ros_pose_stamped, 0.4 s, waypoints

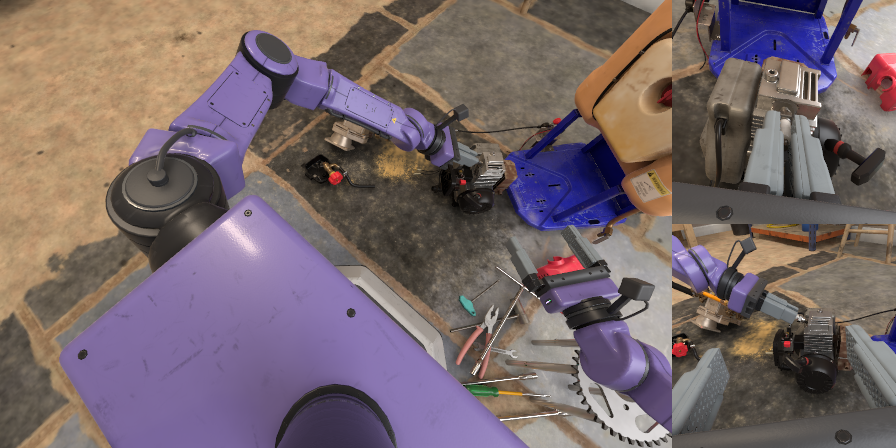R 478 -114 305, 60 77 -20, 80 -59 11, 94. L 647 91 184, 58 -66 -47, -74 -68 3, 9. Camera 92 40 804, 28 26 -92, 69 -73 0
right_pose: {position: {x: 0.4778, y: -0.1137, z: 0.3049}, orientation: {x: -0.677, y: -0.380, z: -0.581, w: 0.247}}
right_gripper: {position: 0.0940}
left_pose: {position: {x: 0.6475, y: 0.0909, z: 0.1845}, orientation: {x: 0.789, y: -0.338, z: 0.464, w: 0.220}}
left_gripper: {position: 0.0092}

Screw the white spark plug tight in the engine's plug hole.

right_pose: {position: {x: 0.4777, y: -0.1136, z: 0.3049}, orientation: {x: -0.677, y: -0.379, z: -0.581, w: 0.247}}
left_pose: {position: {x: 0.6473, y: 0.0908, z: 0.1844}, orientation: {x: 0.789, y: -0.339, z: 0.464, w: 0.219}}
left_gripper: {position: 0.0242}
